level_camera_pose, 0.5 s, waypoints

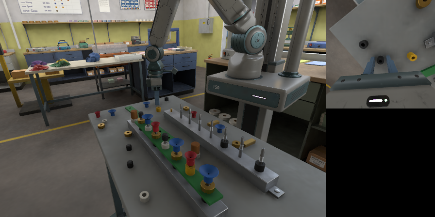R -41 311 814, 0 100 0, 7 0 -100, 33. Base. Camera 326, -1 40 92, 100 4 0
R490578454500600500507500400033 B500500500

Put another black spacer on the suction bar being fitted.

R490578454500600500507500400015
